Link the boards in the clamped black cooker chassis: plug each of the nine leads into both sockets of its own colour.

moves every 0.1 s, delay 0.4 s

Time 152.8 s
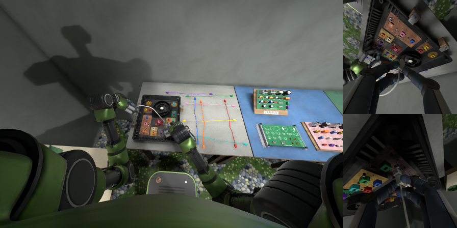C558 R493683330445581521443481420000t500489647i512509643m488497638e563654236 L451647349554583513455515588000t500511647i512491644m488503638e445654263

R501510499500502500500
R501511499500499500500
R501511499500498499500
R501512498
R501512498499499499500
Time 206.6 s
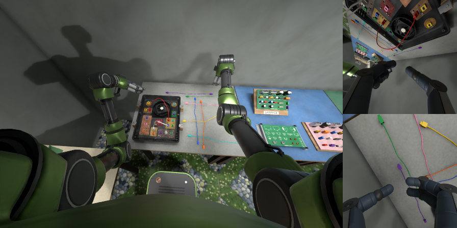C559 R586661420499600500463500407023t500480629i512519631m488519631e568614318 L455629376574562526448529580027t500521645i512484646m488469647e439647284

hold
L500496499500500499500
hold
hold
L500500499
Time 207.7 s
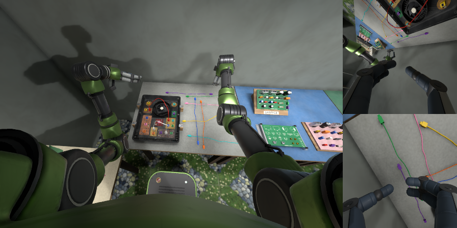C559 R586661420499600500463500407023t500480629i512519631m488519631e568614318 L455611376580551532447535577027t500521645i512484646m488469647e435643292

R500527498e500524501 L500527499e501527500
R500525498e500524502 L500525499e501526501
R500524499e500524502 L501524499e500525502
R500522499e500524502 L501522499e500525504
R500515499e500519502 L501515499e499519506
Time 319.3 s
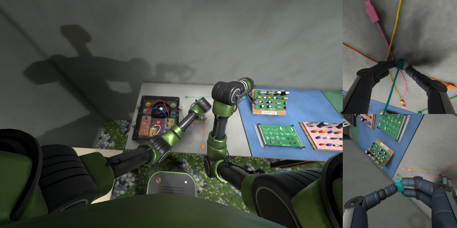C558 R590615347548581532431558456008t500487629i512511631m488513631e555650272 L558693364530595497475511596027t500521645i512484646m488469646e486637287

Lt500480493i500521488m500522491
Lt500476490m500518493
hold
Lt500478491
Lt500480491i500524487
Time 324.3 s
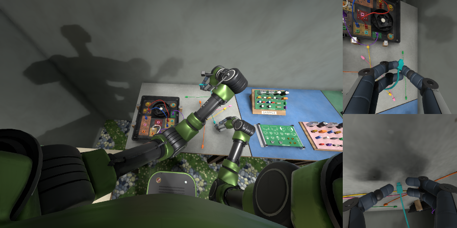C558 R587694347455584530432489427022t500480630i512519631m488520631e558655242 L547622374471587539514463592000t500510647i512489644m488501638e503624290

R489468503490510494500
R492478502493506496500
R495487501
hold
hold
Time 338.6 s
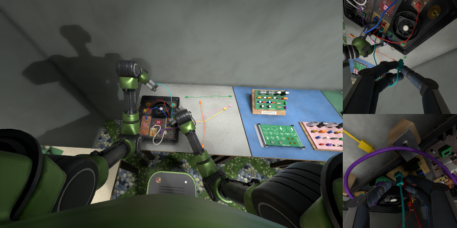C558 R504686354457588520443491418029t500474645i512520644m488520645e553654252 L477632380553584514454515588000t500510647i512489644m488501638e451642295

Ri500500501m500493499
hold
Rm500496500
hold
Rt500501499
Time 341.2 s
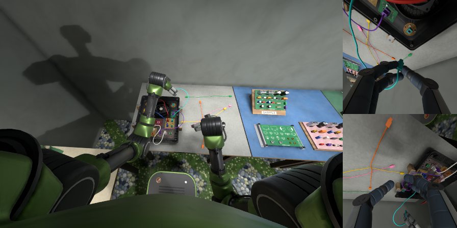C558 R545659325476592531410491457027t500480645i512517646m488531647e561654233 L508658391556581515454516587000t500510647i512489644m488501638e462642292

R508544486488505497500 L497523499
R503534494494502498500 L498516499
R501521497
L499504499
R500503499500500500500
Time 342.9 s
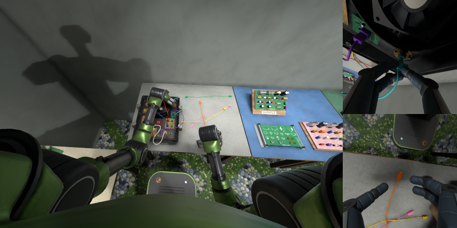C558 R556686308488599503402489482045t500468634i512529633m488531633e563653222 L505684391558581514454518587000t500509647i512489644m488501638e458646285

Rt500501500i500499500m500499500 L499503499500499500500
Rt500505497i500495498m500495498 L499503498500488500500
Rt500503500i500497500m500498500 L500503497500481500500
Rt500506497i500495498m500496498 L500503497500481500500
Rt500500501i500499500m500500501 L500505498500493500500
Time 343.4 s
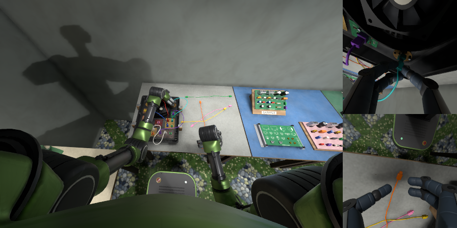C558 R556686308488599503402489482030t500476630i512523631m488523631e563653222 L506685392559581508463518591000t500509647i512489644m488501638e458645288

L500506499500505500500
Ri500501501 L499508500500510500500
L499510499
L500511499500502500500
L500513498499499501500
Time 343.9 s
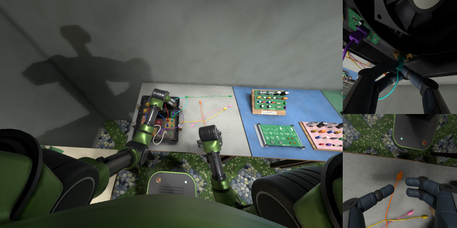C558 R556686308488599503402489481021t500481628i512518630m488519630e562653222 L506685392557580518448518584000t500509647i512489644m488502638e459647285

L500515498499498501500
L500516498
hold
hold
L501506498
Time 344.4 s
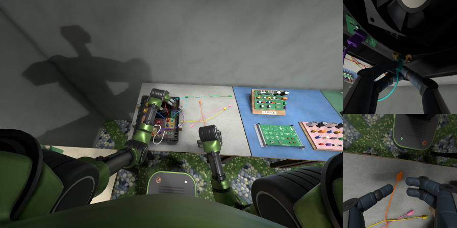C558 R556686309488599503402489481023t500479629i512519631m488519631e563653223 L506686392558580514454517587000t500508646i512488643m488502638e459646287

L501502498
L501501498
hold
hold
hold
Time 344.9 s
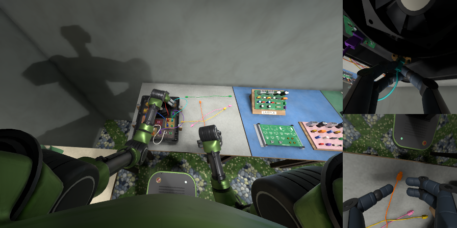C558 R556686308488599503402489481023t500479629i512519631m488519631e563653223 L506687392557581515453518587000t500508646i512488643m488502638e459646286

hold
L500500499
L500498499
L500497499
hold
L501497499
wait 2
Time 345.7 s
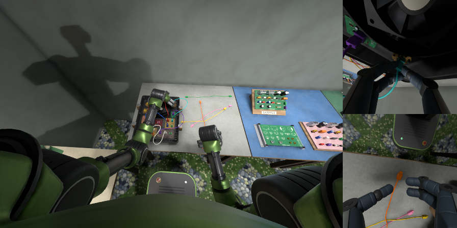C558 R556686308488599503402489482023t500479629i512519631m488519631e563653222 L506687392557581514453518587000t500509646i512488643m488502638e459646286

Lt500513500i500490500m500480509
L500497499t500514498i500489498m500479508
Lt500511495i500490497m500479507
Lt500512499i500491499m500482503
Lt500503501i500500503m500485502
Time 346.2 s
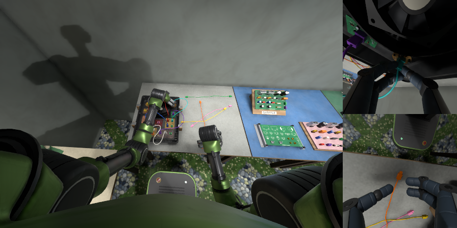C558 R556686308488599502402489482023t500479629i512519631m488519631e563653222 L506686391557581514453518586000t500509647i512488643m488502638e459646285

Lt500500503i500505504m500488501
Li500507503
Lt500497500i500505502
hold
hold
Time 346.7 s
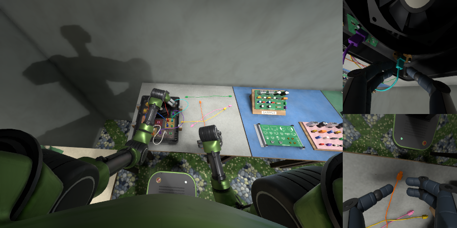C558 R556686308488599502402489482023t500479629i512519631m488519631e562653222 L506686391557581514453518587031t500524644i512477642m488475647e459646285

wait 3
L499500499
hold
hold
R499502499 L491489500
R499506499 L482478500
R498510500500501500500 L469464501
R498513500500502500500 L459455502
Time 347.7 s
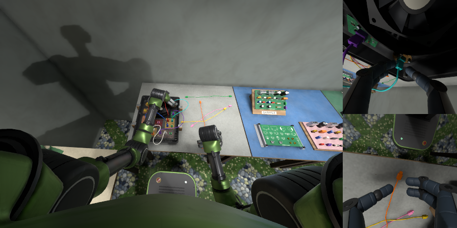C558 R556686308488599503402489482023t500479629i512519631m488519631e563653222 L506686391557581514453518586027t500521645i512484646m488469647e459646285

R498515501500503500500 L455447502
R498516500500503500500 L457442502
R498516500500504500500 L465437501
R498515500500504500500 L475434501
R499514500 L485436500
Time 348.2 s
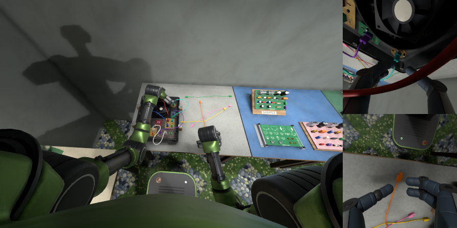C558 R555689308488599502402489483023t500479629i512519631m488519631e563652222 L497676392557581514453518586027t500521645i512484646m488469647e456646286

R499513500501502500500 L492441499
R500510500 L496453499
R500507499 L499465499
R500504499 L500479499
hold
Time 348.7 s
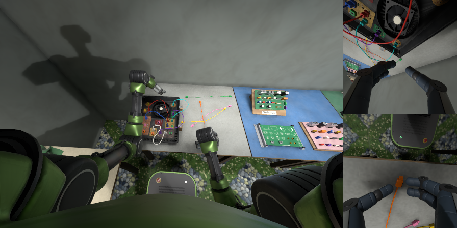C558 R555696308488599503401489488023t500479629i512519631m488519631e563652221 L483650393557581515453518586027t500521645i512484646m488469647e453643293

hold
Rt500500501
hold
L500499499
Rt500504501i500495500m500495500
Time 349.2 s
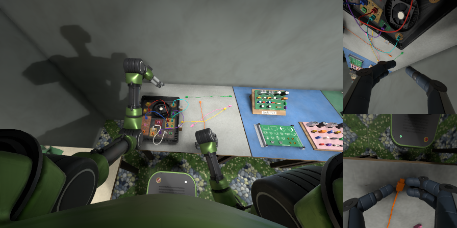C558 R555698309488599504401489488023t500480629i512519631m488519631e563652221 L482637393557581514453518586027t500521645i512484646m488469647e453639300

hold
Rt500504501i500495500m500495500
Rt500504501i500495500m500495500
Rt500504501i500495500m500495500
Rt500505500i500499500m500495500
Rt500505500i500501500m500495500
Rt500501499i500498499m500499499
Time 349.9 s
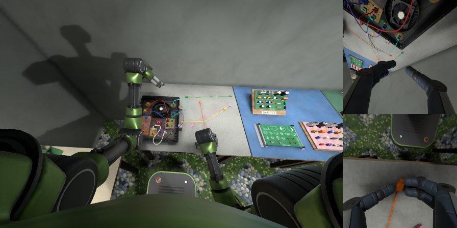C558 R555698309488599504401489488015t500483629i512515631m488515631e563652221 L482636393557581514453518586027t500521645i512484646m488469647e453639300

Rt500503498i500495498m500497498
Rt500505496i500493497m500495496
R500493501
R501480504t500506497
R502461510501498497500
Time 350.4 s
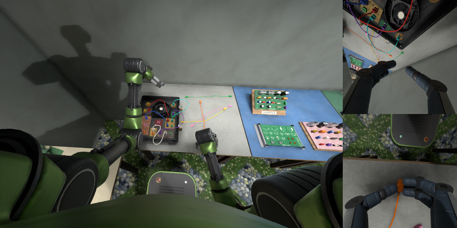C558 R555698309488599504401489488008t500487630i512513631m488511632e563652221 L482636393557581514453518587027t500521645i512484646m488469647e453639300

R503445517501495493500m500495497
R503435524502491488500t500503499m500494497
R502432530503488484500
R501433536504485481500
R501434540505484478500
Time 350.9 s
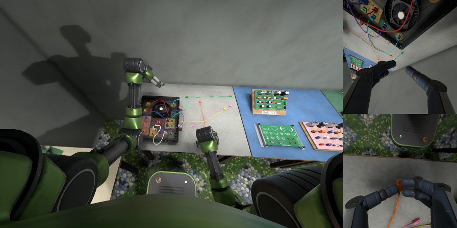C558 R555695309488599504401489488004t500489627i512510630m488511630e563653223 L482636393557581514453518586027t500521645i512484646m488469647e453639300

R501437543506483477500
R501438544506483476500
R501439545506482476500 L505498495
R501439546505483477500 L513498488
R502439546505484479500 L525496478500501501500
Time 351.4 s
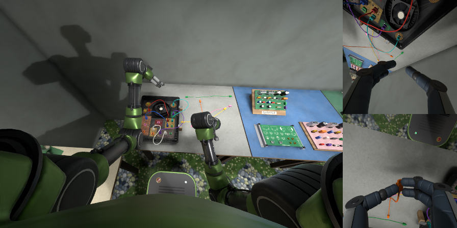C558 R557668322508599508404509473004t500489627i512510630m488511631e558655242 L482636393557581514453518586027t500521645i512484646m488469647e453639300

R502439545505486481500 L537495469500504502500
R503437541504489485500 L547495461499508504500
R505434534503492490500 L555495456499512507500
R507436519 L559501455499515509500
R509443498502498497500m500493496 L563509458499517510500
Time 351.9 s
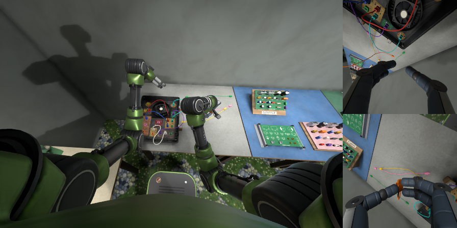C558 R558639343539589522425545451004t500489628i512510630m488511631e550652261 L486636389557581514453518587027t500521645i512484646m488469647e455640298

R508456483 L563522465498519510500
R507470477 L561535473498519511500
R504483481500500500500 L556546482498519510500
R502492489 L552554489499517510500
L547556494499515508500
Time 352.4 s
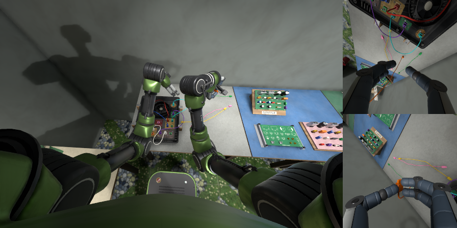C559 R560613356548582530438556445004t500489628i512510630m488511631e542645280 L509636372550586504467515593027t500521645i512484646m488469647e465642292

L542553496500511506500
Rt500502500m500493495 L534545497500507503500
L526535497
L516523498
hold
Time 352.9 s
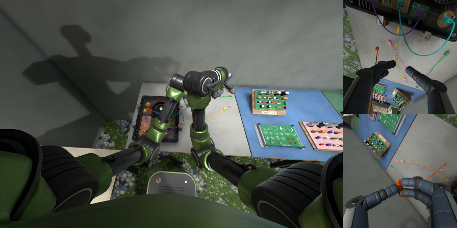C558 R562605350548582531439557445004t500489628i512510630m488511631e541643282 L532655365535593490490514599027t500521645i512484646m488469647e474641288

L503504499
L500501499500500500500
hold
hold
hold
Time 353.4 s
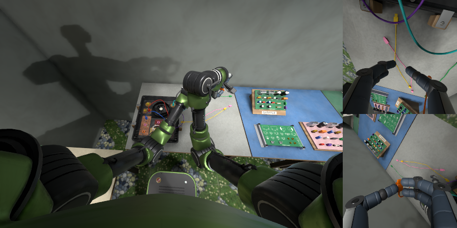C558 R562605350549582531439557445005t500489628i512510630m488511631e540643282 L542669364532594488496514599027t500521645i512484646m488469647e477641287

hold
hold
hold
hold
hold
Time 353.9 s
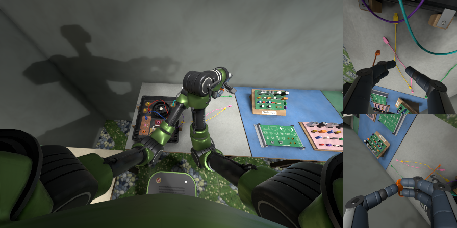C558 R562605350549582531439557445005t500489628i512510630m488511631e541643282 L543670364532594488496514599027t500521645i512484646m488469647e477641287

hold
hold
hold
hold
hold
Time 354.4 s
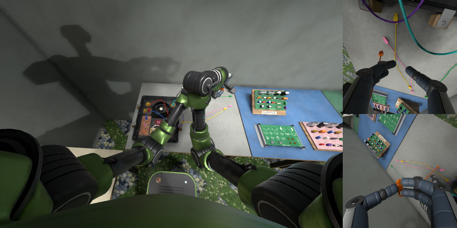C558 R562605350549582531439557445005t500489628i512510630m488511631e541643282 L543670364532594488496514599027t500521645i512484646m488469647e477641287

hold
hold
hold
hold
hold
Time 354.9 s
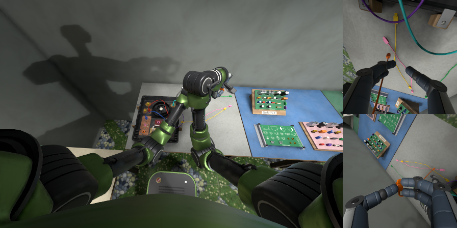C558 R562605350549582531439557445005t500489628i512510630m488511631e541643282 L543670364532594488496514599027t500521645i512484646m488469647e477641287

hold
Ri500496498m500493494
hold
hold
hold
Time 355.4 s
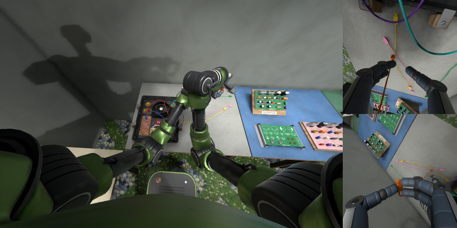C558 R562605350549582531439557445005t500489628i512510630m488511631e541643282 L543670364532594488496514599027t500521645i512484646m488469647e477641287

hold
hold
hold
hold
hold
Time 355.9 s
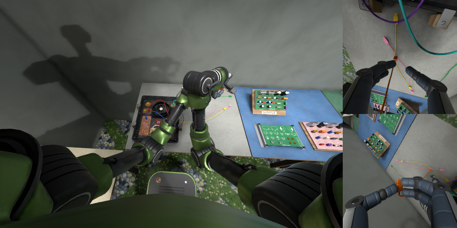C558 R562605350549582531439557445005t500488629i512510630m488511630e541643282 L543670364532594488496514599027t500521645i512484646m488469647e477641287

hold
hold
hold
hold
hold
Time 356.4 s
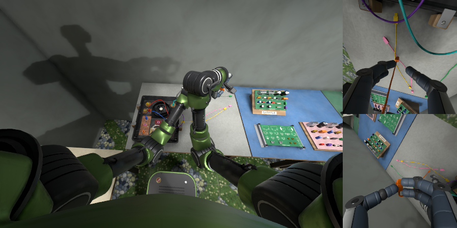C558 R562605350549582531439557445005t500488629i512510630m488511630e541643282 L543670364532594488496514599027t500521645i512484646m488469647e477641287

hold
hold
hold
hold
hold
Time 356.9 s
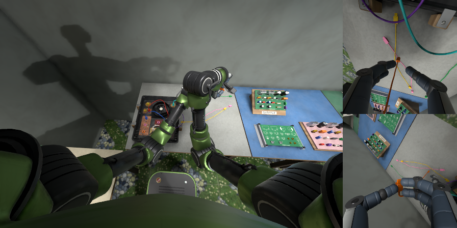C558 R562605350549582531439557445005t500488629i512510630m488511630e541643282 L543670364532594488496514599027t500521645i512484646m488469647e477641287

hold
hold
R501500498 L500499499
R506508497 L503500498
R513517494499500501500 L506501497
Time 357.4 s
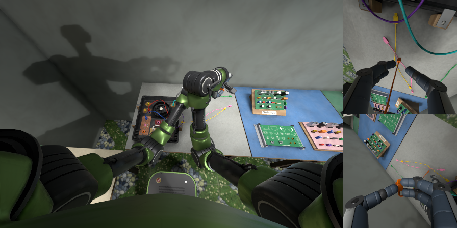C558 R562605350549582531439557445005t500488629i512510630m488511630e541643282 L543670364532594488496514599027t500521645i512484646m488469647e477641287

R528523491497499501500 L510503495
R542523489496499502500 L512504494
R550518488496499502500 L513505494
R550513488496499502500 L512505495
R541508490 L509504496
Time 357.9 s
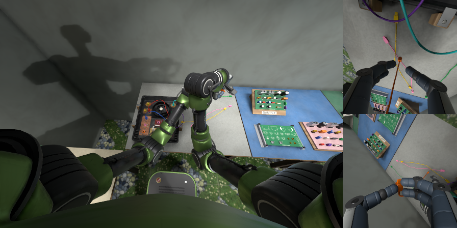C558 R563606349549582531438557445005t500488629i512510630m488511630e542645280 L543670364532594488496514599027t500521645i512484646m488469647e478641287

R531505492498500500500 L506502497
R518502494 L503501497
hold
hold
hold
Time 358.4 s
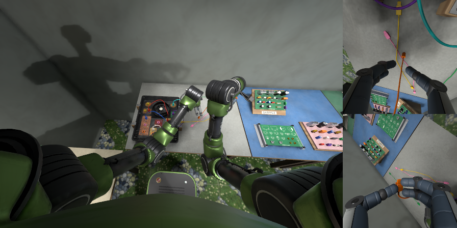C558 R582615345545585526438551441005t500488629i512510630m488511630e553649273 L548672362532594488496514599027t500521645i512484646m488469647e479640286

hold
hold
hold
R498499499
hold
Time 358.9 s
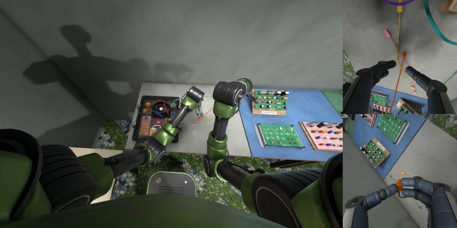C558 R587616344546585525438551441005t500488629i512510630m488511630e555649272 L549673362532594488496514599027t500521645i512484646m488469647e480640286

hold
hold
L501508500501494501500
L502518500502488503500
R499499499 L504528500503478506500
L505532500504470507500
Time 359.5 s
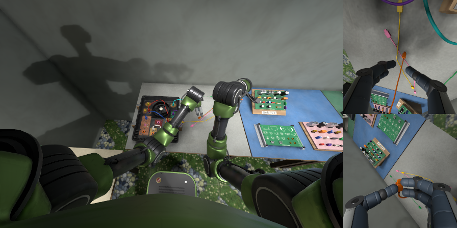C558 R587616344546585525438551441005t500488629i512510630m488511630e555649272 L549673362532594488496514599027t500521645i512484646m488469647e480640286

L509535500504470507500
L511534501504475506500
L514529501503485504500
L514521501
L511511500
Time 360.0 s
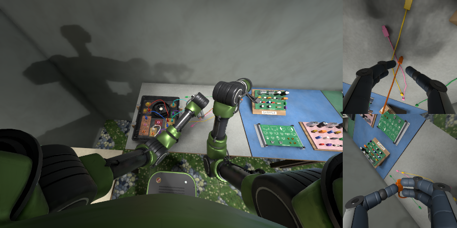C558 R587616344546585525438551441005t500488629i512510630m488511630e555649272 L551681362528596497474511596027t500521645i512484646m488469647e482640284

hold
hold
hold
hold
Lt500481496i500520491m500515500
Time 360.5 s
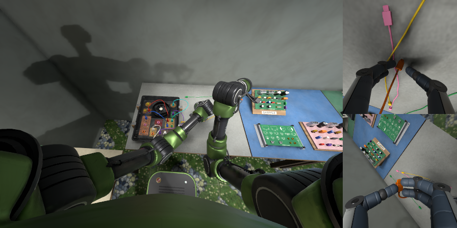C558 R587616344546585525438551441005t500488629i512510630m488511630e555649272 L556692363523597506453506588027t500521645i512484646m488469647e488637285

Lt500481497i500522490m500523494
Li500522489m500523493
Lt500481494i500521488m500522491
Lt500476490m500518493
hold
Lt500477490
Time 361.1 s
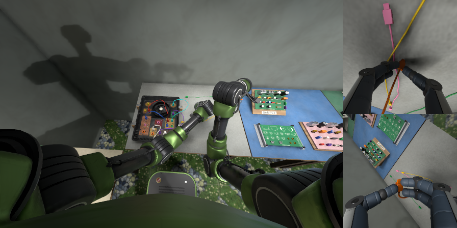C558 R587616344546585525438551441005t500488629i512510630m488511630e555649272 L556692363523597506453506588008t500512645i512491643m488483645e489637285

hold
hold
hold
R501514497 L494488506
R504531496500499501500 L490473513501502501500
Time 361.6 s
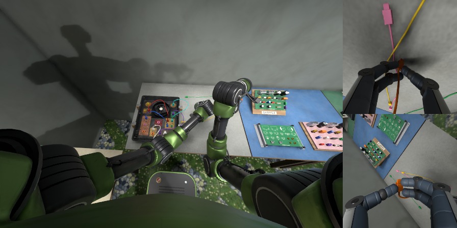C558 R587616344546585525438551441005t500488629i512510630m488511630e555649272 L556692363523597506453506588000t500510646i512489643m488501638e489637285

R509553493501497505500 L487454521504508504500
R511567492502495511500 L488440526507516509500
R511577492504492519500 L492431529510524513500
R509581494506489526500 L498427530512529515500
R504583499507487532500 L503427528514532517500
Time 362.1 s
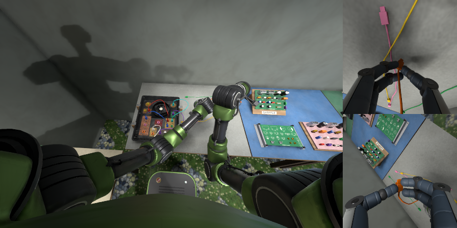C558 R588622343545586526438551440005t500488629i512510630m488511630e555651268 L555687366522597506454505589000t500509647i512489643m488501638e488636286

R498583504508486535500 L507427525514533517500
R492582510508486536500 L509426520514533517500
R490580513508487534500 L510425514513531516500
R490574513507489528500 L509429506511525513500
R492565510506492520500 L508435499509518510500
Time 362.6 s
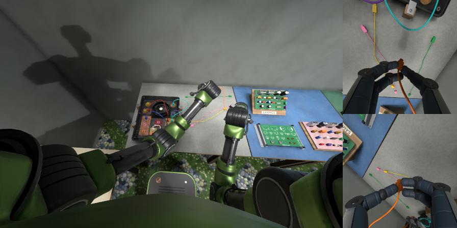C558 R591652342517593534433536435005t500488629i512510630m488511630e558655241 L552662377509599514486487598000t500509647i512489643m488501638e492631292

R495552506504496511500 L506448495505511506500
R497539503502498505500 L505461494
R498523501 L502477495
hold
hold
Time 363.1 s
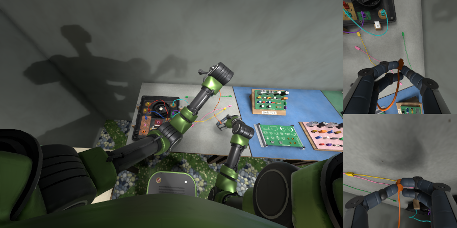C558 R586688347467585541435511424005t500488629i512510630m488511630e555654234 L557629383496595531532471590000t500509647i512489643m488501638e498623296

R499500499m500492494
hold
L499499499
hold
hold
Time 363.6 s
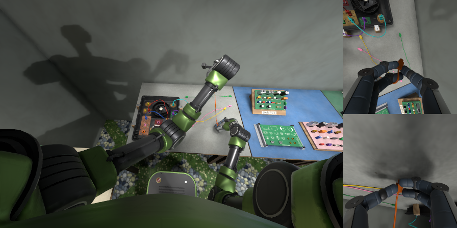C558 R586695348464584541436510424003t500488629i512507628m488510630e555654235 L558622382495595532535471589000t500509647i512489643m488501638e501620298

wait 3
Ri500499500m500493496
Rt500501500m500497498
Rt500499500i500501500m500501500
Rt500498500i500503500m500502500
Rt500497500i500504500m500503500
Rt500496500i500505500m500504500
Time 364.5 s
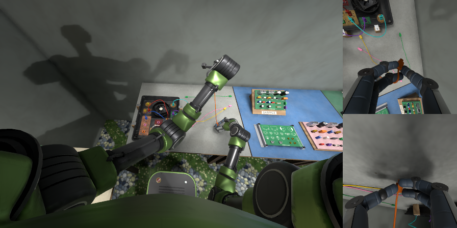C558 R586696348464584541436510424003t500488629i512506628m488510630e554654235 L558622382496595532535471589000t500509647i512489643m488501638e501620298

Rt500494500i500510501m500507500
Rt500495500i500509502
Rt500496500i500508502
hold
Rm500501501
